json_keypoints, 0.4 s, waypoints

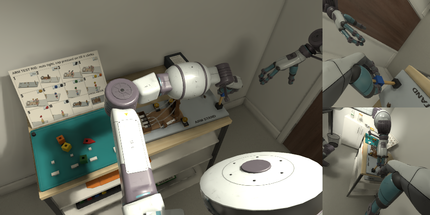R 804 -449 222, 0 1 -100, 9 100 1, 119, tips 21 -14 152, 30 130 154, 6 130 155. L 822 -202 150, 44 13 -89, -28 96 0, 25, tips 21 -35 153, 33 -81 154, 9 -80 154. Base. Camera -36 240 1015, 66 -9 -75, -10 -99 4
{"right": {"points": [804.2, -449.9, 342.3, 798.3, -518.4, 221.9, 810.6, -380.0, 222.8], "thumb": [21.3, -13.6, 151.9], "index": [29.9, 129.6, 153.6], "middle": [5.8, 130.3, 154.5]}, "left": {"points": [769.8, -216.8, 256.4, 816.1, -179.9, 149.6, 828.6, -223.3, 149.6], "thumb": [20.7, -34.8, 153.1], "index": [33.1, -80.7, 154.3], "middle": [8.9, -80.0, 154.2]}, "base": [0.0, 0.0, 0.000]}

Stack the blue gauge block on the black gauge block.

{"right": {"points": [804.4, -450.1, 342.2, 798.4, -518.6, 221.8, 810.8, -380.1, 222.7], "thumb": [21.2, -13.5, 151.9], "index": [30.0, 129.5, 153.6], "middle": [5.7, 130.2, 154.5]}, "left": {"points": [769.0, -217.6, 197.1, 817.5, -187.9, 90.4, 825.9, -217.1, 90.4], "thumb": [22.6, -48.0, 150.1], "index": [33.3, -76.2, 152.6], "middle": [8.1, -72.7, 151.5]}}
